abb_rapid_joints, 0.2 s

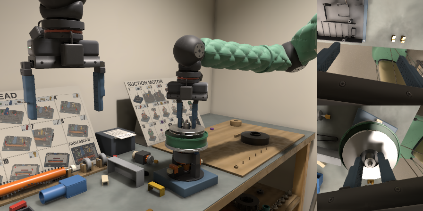R joints 55 29 -85 119 57 -94 140, 530 34 1006, 0 0 -100, -78 -62 0, 29. L joints 50 85 -72 138 71 -78 55, 457 407 1106, 0 0 -100, 0 -100 0, 110. Torso joints 931. Base. Camera -29 580 1204, 77 -61 -18, -62 -79 1
T_ROB_R: MoveAbsJ [55.2,28.5,-85.1,119.5,57.3,-94.0,140.0], vmax, fine, tool0;
T_ROB_R: g_MoveTo 29.1;
T_ROB_L: MoveAbsJ [49.8,85.2,-72.4,138.3,70.5,-77.7,54.7], vmax, fine, tool0;
T_ROB_L: g_MoveTo 110.0;
Set_torso [930.9];
Set_base [0.0,0.0,0.0];

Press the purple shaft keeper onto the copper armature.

T_ROB_R: MoveAbsJ [55.9,28.8,-84.2,120.3,58.4,-94.9,140.1], vmax, fine, tool0;
